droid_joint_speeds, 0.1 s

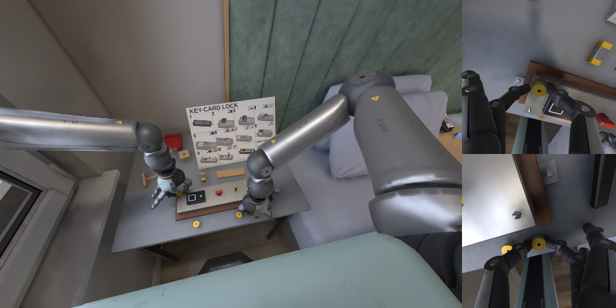R joints 98 28 -128 132 -59 -17 -71, 329 -145 17, 0 0 -100, -21 -98 0, 18, tips 0 -19 144, 23 78 145, 0 17 146, -23 78 145. L joints 105 28 -122 115 -62 1 -82, 450 135 72, 0 0 -100, 25 -97 0, 27, tips 0 23 145, 23 -98 133, 0 -22 147, -23 -103 129. Torso joints 650. Base. Camera 130 -15 657, 63 -13 -77, -20 -98 0

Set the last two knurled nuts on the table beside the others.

[0.00, 0.00, 0.00, 0.00, 0.00, 0.00, 0.00, 0.96, 0.000, -0.046, 0.015, 0.000, 0.000, 0.000, 0.000, 0.071, 0.026, 0.000, 0.000, 0.000, 0.00, 0.00, 0.00, 0.00, 0.00, 0.00, 0.00, 0.86, 0.000, -0.023, -0.015, 0.000, 0.004, 0.010, 0.000, 0.048, -0.020, 0.000, 0.010, 0.009, 0.000, 0.000, 0.000, 0.00]
